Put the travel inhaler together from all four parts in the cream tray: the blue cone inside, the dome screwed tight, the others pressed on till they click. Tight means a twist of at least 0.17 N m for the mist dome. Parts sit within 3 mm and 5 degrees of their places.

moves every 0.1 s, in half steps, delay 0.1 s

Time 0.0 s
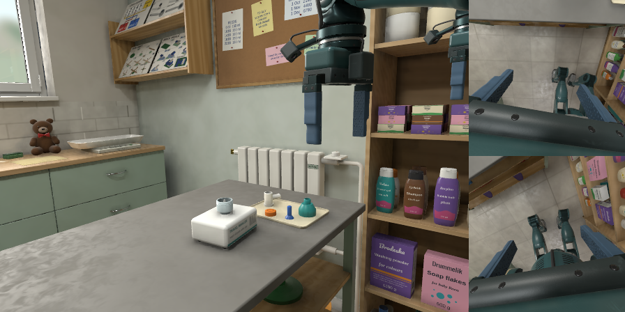C509 R624503413501600500580499561110e687482435 L540514366500600500580500560110e565483300

hold
B503502503
B509506510
B519513521
B528520531
B536526540
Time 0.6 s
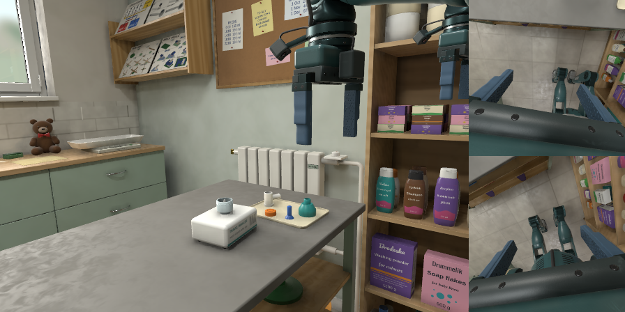C509 R615502413500600500577500564110e680482437 L533514362500600500577500563110e562483298

B543530548
B547534554
B550537557
B552539559
B552538559
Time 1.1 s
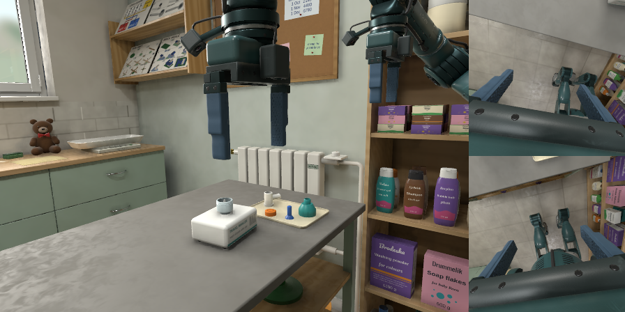C509 R568503406501600500562499579110e623482444 L499514340500600500562500578110e540483282

B550537557
B546534553
B541530547
B535524539
B527518530
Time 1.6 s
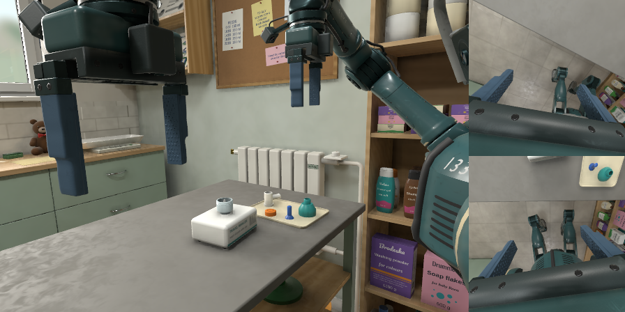C509 R531503393501600500547499588110e583482441 L474515316500600500548500588110e527483268

B518513521
B509506510
hold
hold
hold
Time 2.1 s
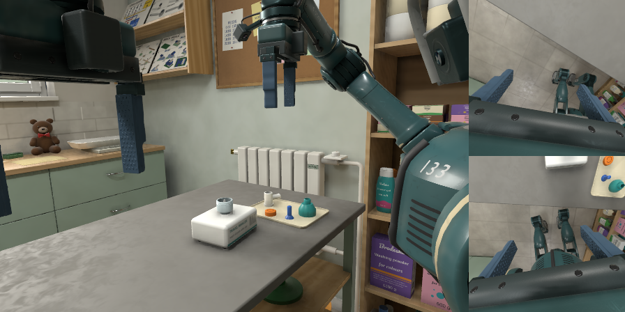C509 R521503389501600500542499591110e566482438 L469514308500600500543500590110e522483261

hold
hold
hold
R503512516e514500517
R509528533500500500460e530498532
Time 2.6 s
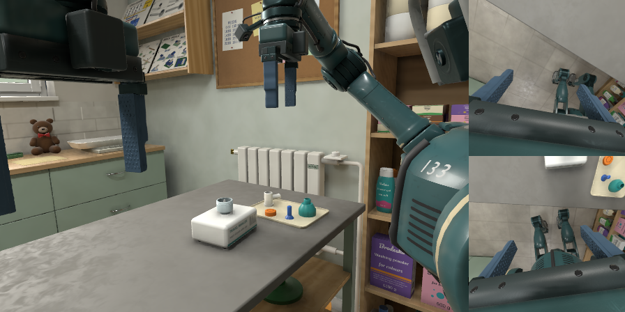C509 R521503389501600500542499591110e567482438 L469514308500600500543500590110e522483262

R512542551500500500460e547496546
R516550562500500500460e559496550
R517558572500500500460e553510558
R517562577500500500460e545530565
R517562579500500500460e538540565
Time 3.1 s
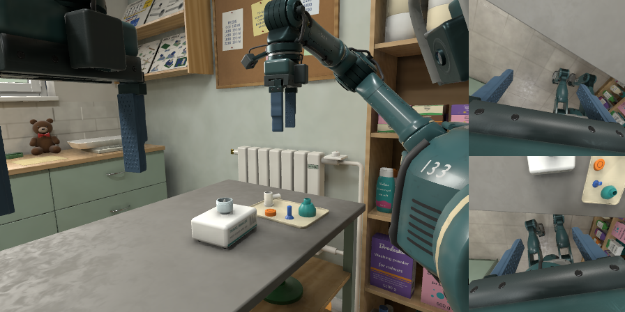C509 R525516405500600501542499591079e578482450 L469514308500600500543500590110e522483262

R517562579500500500460e539544561
R517562579500500500467e541544556
R517564579
R519562578
R519562576
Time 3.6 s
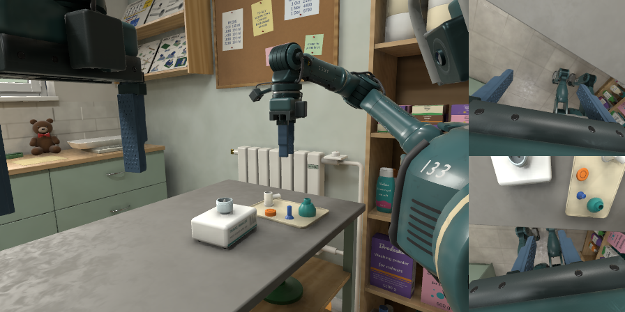C509 R530535428500600500542500591032e592497469 L469514308500600500543500590110e522483262

R517562577
R517564577e546544531
R519566576e547542527
R517566570e544544524
R513566559e535540518
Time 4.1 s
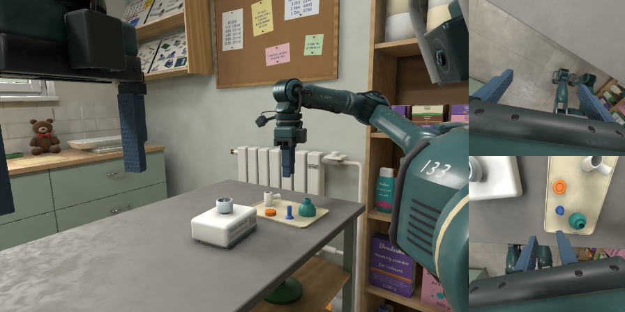C509 R535552449500600500542500591032e604510477 L469514308500600500543500590110e522483262

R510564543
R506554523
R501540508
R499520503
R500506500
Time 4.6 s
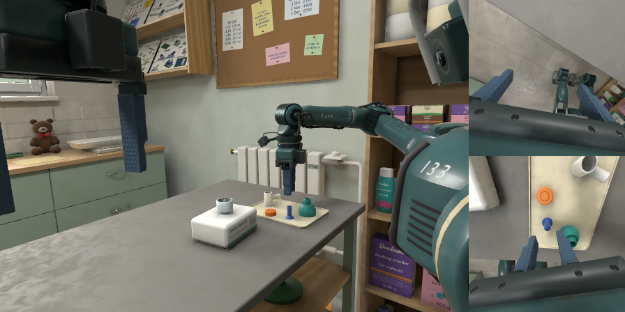C509 R536565455500600500542500591032e607516480 L469514308500600500543500590110e522483262

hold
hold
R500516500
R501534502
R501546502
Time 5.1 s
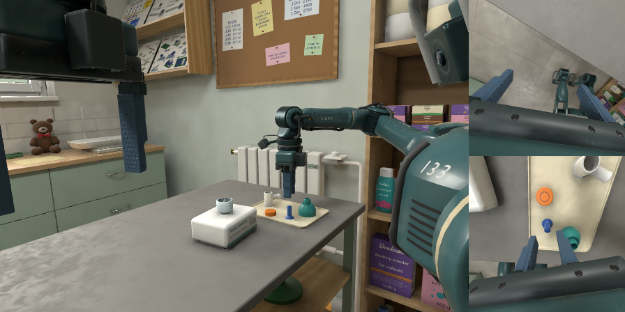C509 R536568455501600500542500591032e607517480 L469514308500600500543500590110e522483262

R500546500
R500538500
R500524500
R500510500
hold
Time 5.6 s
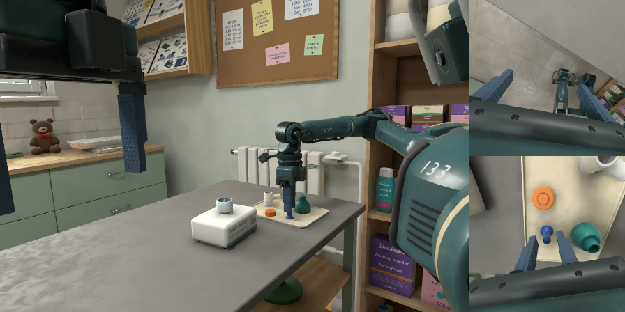C509 R536576455500600500542500591032e607520481 L469514308500600500543500590110e522483262

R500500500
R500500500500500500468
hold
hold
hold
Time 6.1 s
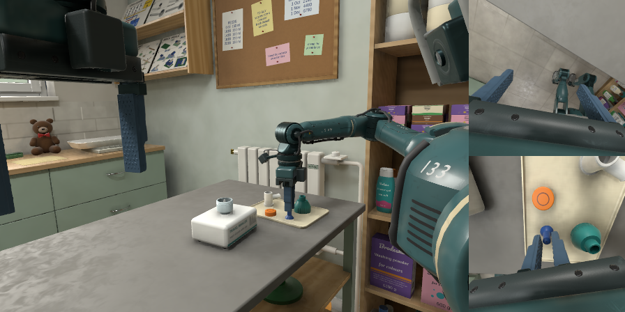C509 R536576455500600500542500591013e607520481 L469514308500600500543500590110e522483262

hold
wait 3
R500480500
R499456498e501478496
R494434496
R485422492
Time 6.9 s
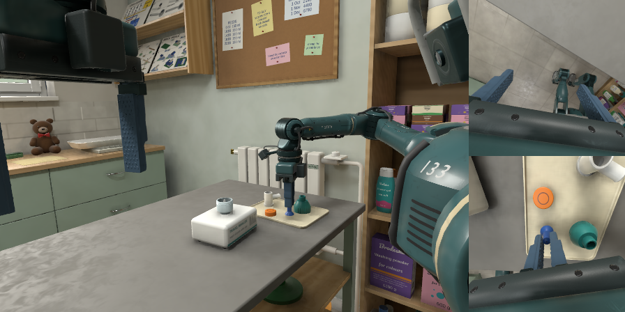C509 R536570455500600500542500591012e607516480 L469514308500600500543500590110e522483262

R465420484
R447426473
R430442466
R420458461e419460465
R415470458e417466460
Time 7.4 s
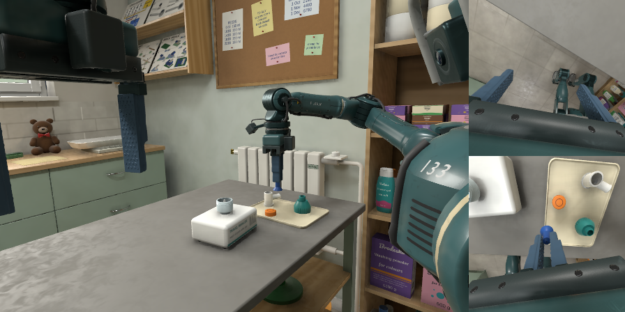C509 R525553449501600500542500591012e595508476 L469514308500600500543500590110e522483262

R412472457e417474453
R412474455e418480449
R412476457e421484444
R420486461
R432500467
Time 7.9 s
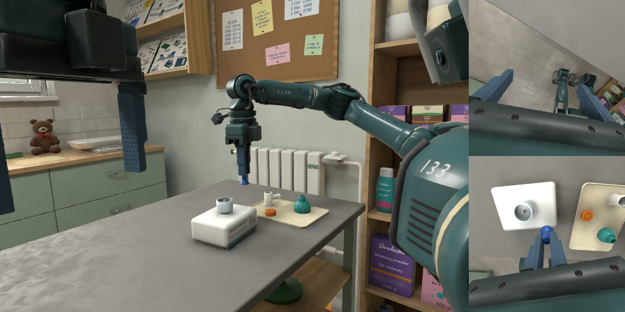C509 R500545437501600500542499591012e568501459 L469514308500600500543500590110e522483262

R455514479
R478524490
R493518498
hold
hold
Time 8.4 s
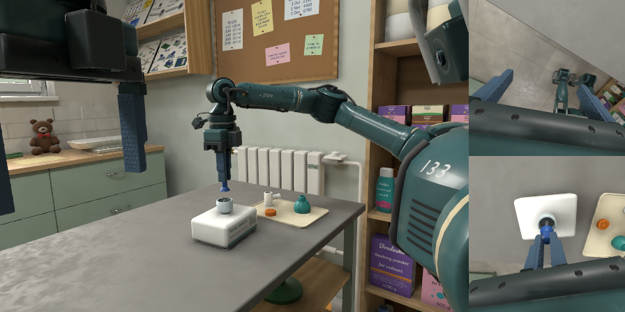C509 R491548433500600500542500591012e563503455 L469514308500600500543500590110e522483262

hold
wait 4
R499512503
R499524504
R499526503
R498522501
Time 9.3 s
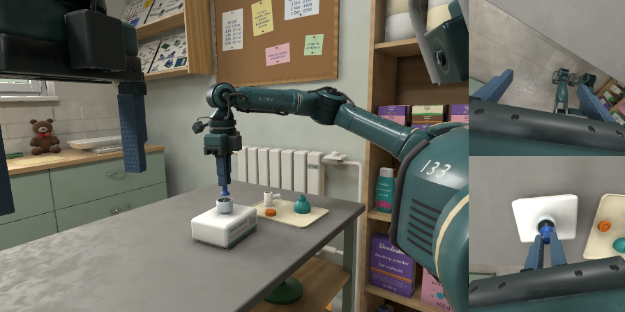C509 R491551433500600500542500591012e563504456 L469514308500600500543500590110e522483262

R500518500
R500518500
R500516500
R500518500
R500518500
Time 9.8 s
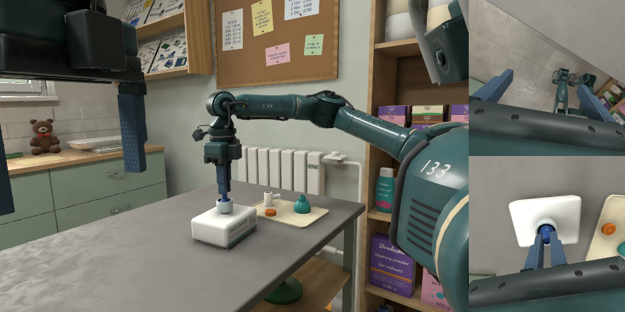C509 R491557433500600500542500591012e563507458 L469514308500600500543500590110e522483262

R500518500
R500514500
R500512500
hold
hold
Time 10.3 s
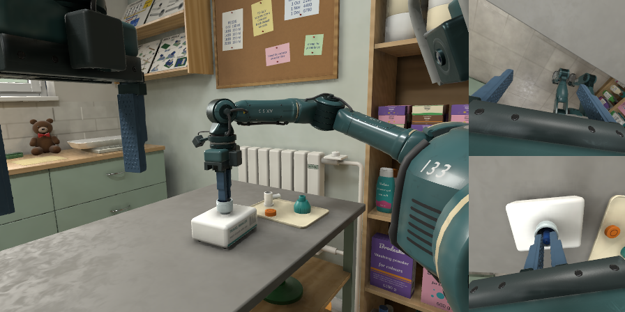C509 R491560433500600500542500591012e563508458 L469514308500600500543500590110e522483262

R501502502500500500520
hold
R500502500
hold
R500496500
R503478501
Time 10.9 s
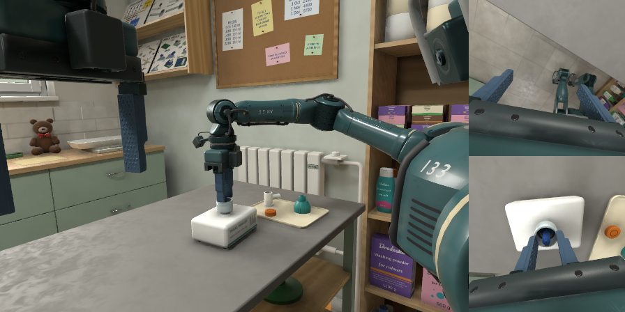C509 R491560433500600500542500591032e563508458 L469514308500600500543500590110e522483262

R510458505500500500530
R537456515e535474516
R567466531
R589486540
R597504544
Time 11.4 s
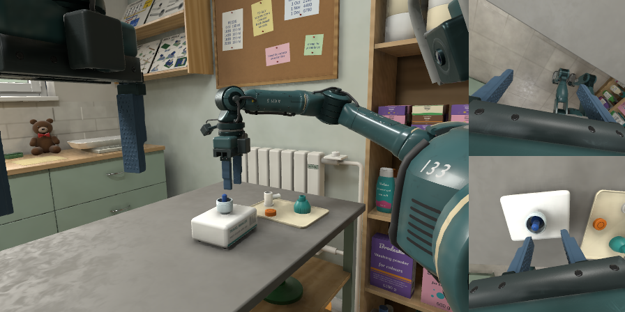C509 R499552437500600501542500591052e570504462 L469514308500600500543500590110e522483262

R599514545
R600516547
R602518547e599524539
R602518547e603528531
R599520545e601536526
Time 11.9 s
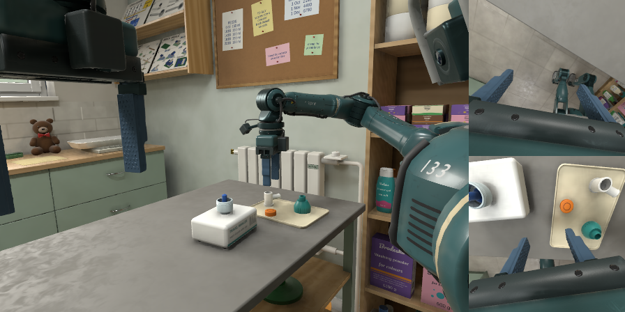C509 R525554449500600500542500591062e596509476 L469514308500600500543500590110e522483262

R597524544
R585534540
R567542531
R540544519
R515538508
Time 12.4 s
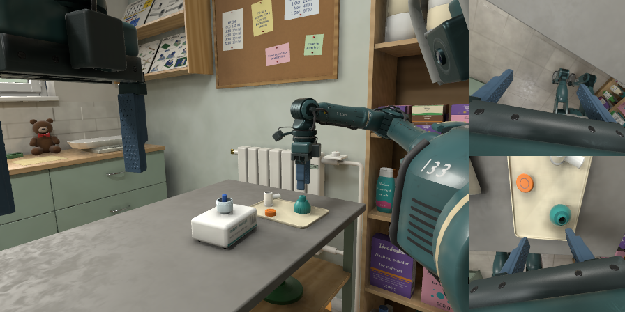C509 R549562460500600500542500591062e621520480 L469514308500600500543500590110e522483262

R503524501
R500508500
hold
hold
R495500516
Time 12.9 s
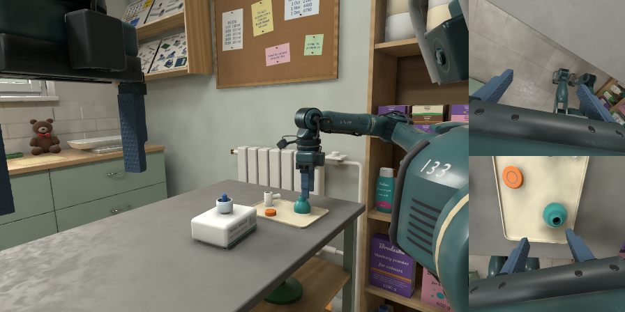C509 R551567461500600500542500591062e623523481 L469514308500600500543500590110e522482262

R490500533
R489500537
R491498530
R495498516
hold
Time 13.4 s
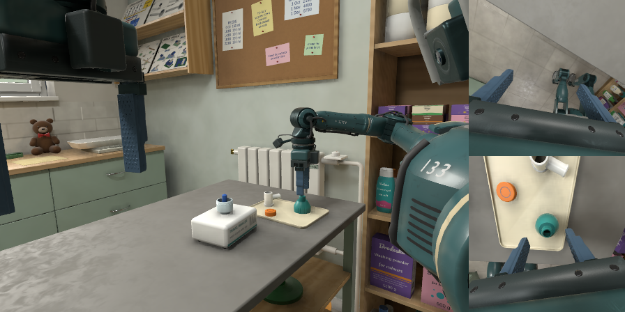C509 R549567468500600500542500591062e622523481 L469514308500600500543500590110e522482262

hold
R500520500
R500540500
R500554500
R500556500
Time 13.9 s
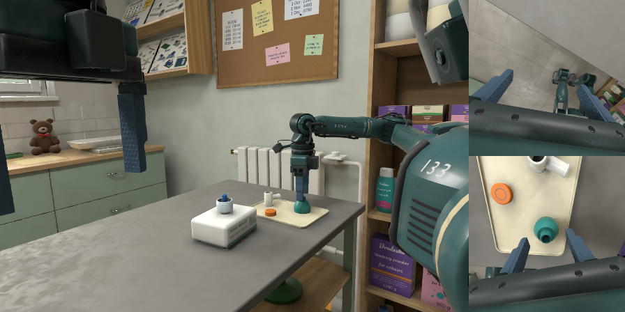C509 R549574468500600500542500591062e623525481 L469514308500600500543500590110e522482262

R500544500
R500528500
R500512500
hold
hold
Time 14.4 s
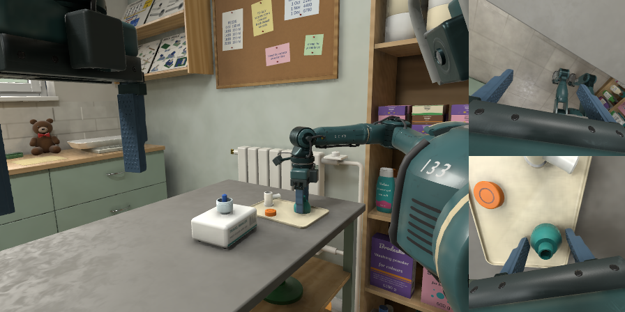C509 R549581468500600500542500591062e623527481 L469514308500600500543500590110e522482262

R500500500500500500460
R500500500500500500460
R500500500500500500460
R500500500500500500460
R500500500500500500490
R500500500500500500490
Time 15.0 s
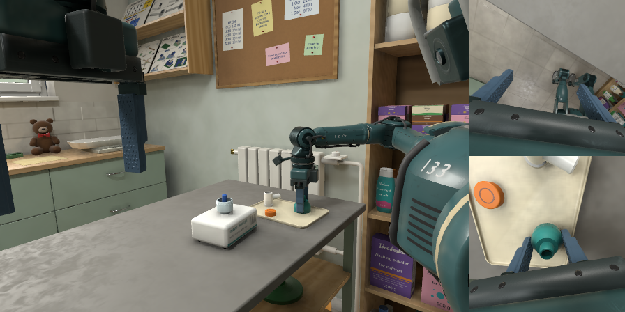C509 R549581468500600500542500591049e623527481 L469514308500600500543500590110e522482262

R500500500500500500490
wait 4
R500478500e504488499
R499452498
R492428494500496500500
R481416487500490500500
R460416475500486500500
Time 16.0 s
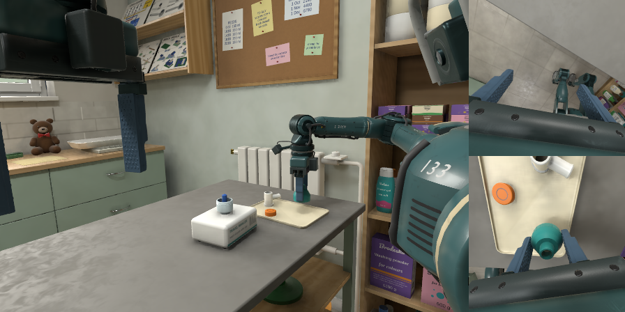C509 R547570467500600500540500592049e622524481 L469514308500600500543500590110e522483262

R440428465500484500500
R424446453500482500500e415444486
R416460448500480500500
R410468445500482500500
R409474446500482500500
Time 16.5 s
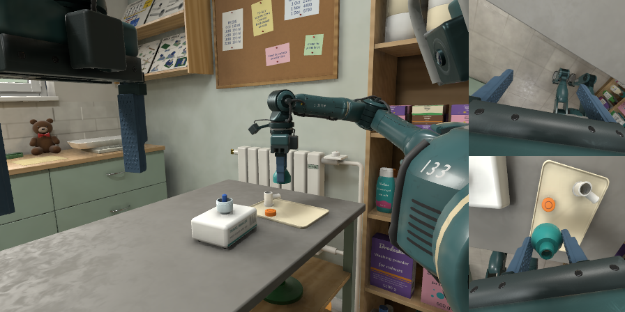C509 R529554456501600500525500597049e603511478 L469514308500600500543500590110e522483262

R409474446501482502500
R410474445499482503500
R410474445499482503500e411474447
R411476447500482500500
R416482450501484502500
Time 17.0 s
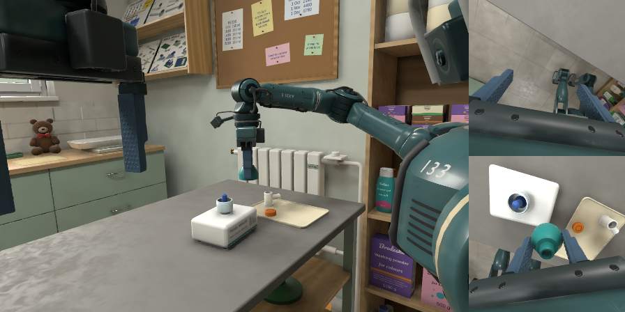C509 R504547441501600500508500600049e578504467 L469514308500600500543500590110e522483262

R429496458501486502500
R453514473501490502500
R477524487501492502500
R492520496
hold
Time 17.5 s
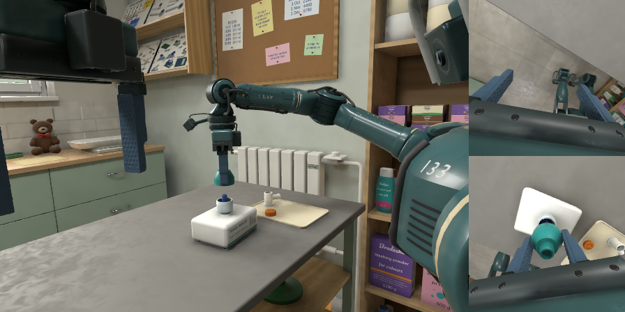C509 R491549433500600500497500600049e563504456 L469514308500600500543500590110e522483262

hold
hold
R501508502
R500520500
R500532500
R500536500
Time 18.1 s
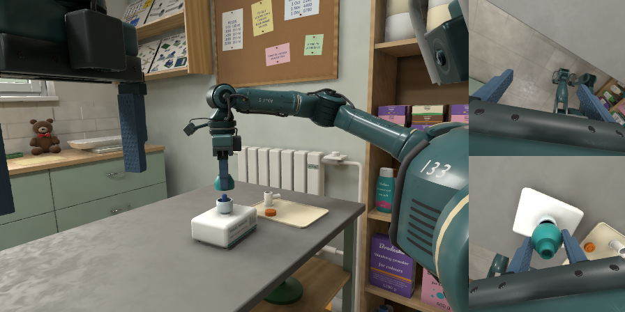C509 R491552433500600500497500600049e563505457 L469514308500600500543500590110e522483262

R500530500
R500520500
R500514500
R500512500
R500512500
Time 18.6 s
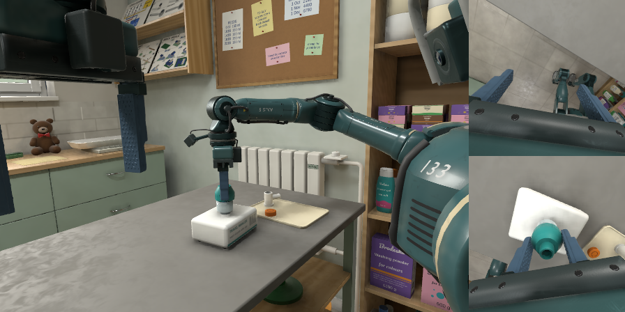C509 R491558433500600500497500600049e563508458 L469514308500600500543500590110e522483262

R500512500
R500510500
R501510502499500498500
hold
hold
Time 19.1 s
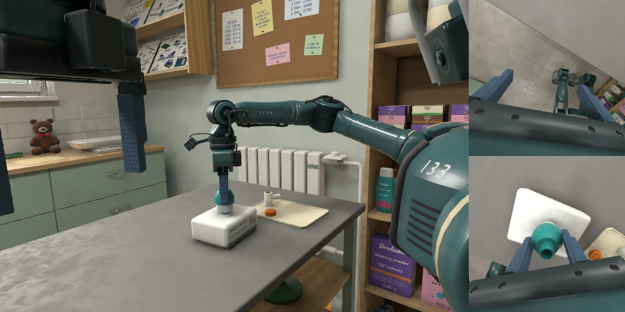C509 R491560433499600500497500600049e562510459 L469514308500600500543500590110e522483262

hold
R503506501499516498500
R503506501499536498500e501492497
R503506501499562498500
R503506501499584498500
R503506501499598498500
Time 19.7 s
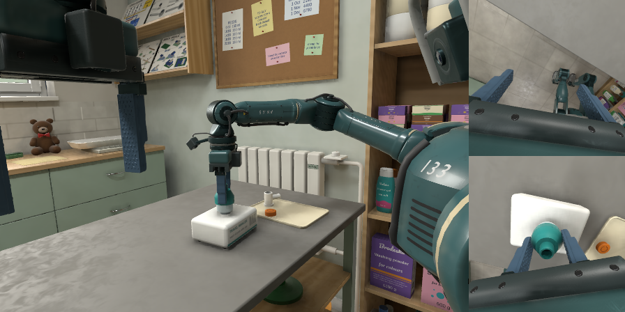C509 R491560433499600500523500597049e563508458 L469514308500600500543500590110e522483262

R503506501497606499500e503486495
R503506501497610499500
R503506501497612499500
R503506501497610499500
R503506501497610499500e502484493
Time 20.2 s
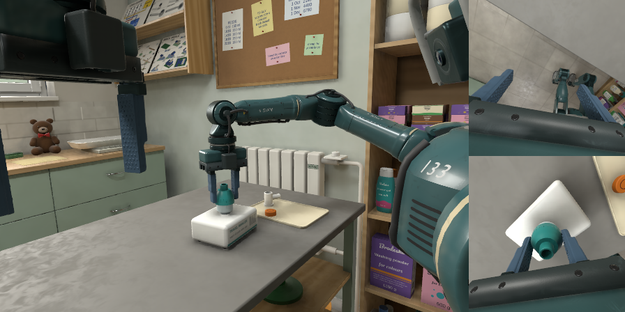C509 R491561433500600500593500537049e563505457 L469514308500600500543500590110e522483262

R503506501499612498500
R503506501499612498500
R503506501499612498500
R503506501499610498500e502480487
R502506499499610498500
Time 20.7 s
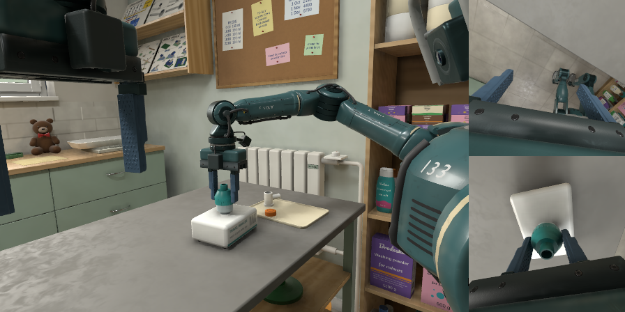C509 R491561433499600500580501440049e564501455 L469514308500600500543500590110e522483262

R502506499499612498500
R504506499497612497500
R504506499497610497500
R504506499497610499500e498492494
R502506499499612498500
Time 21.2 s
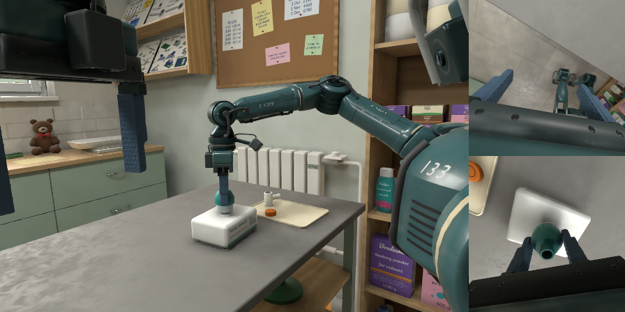C509 R491561433499600500492500400049e564496452 L469514308500600500543500590110e522483262

R502506499499612496500e498502501
R502506499497612497500
R502506499497610499500e499506504
R502506499499610498500
R502506499499612498500e499506503
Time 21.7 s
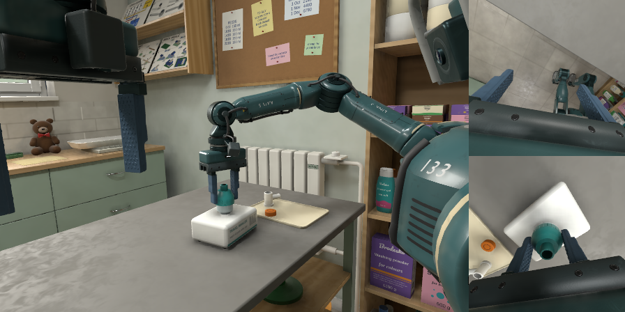C509 R491561433500600500411500454049e564495451 L469514308500600500543500590110e522483262

R502506499499612498500
R502506499497610499500e499504503
R502506499497608499500
R502506499499596498500
R502506499499578498500
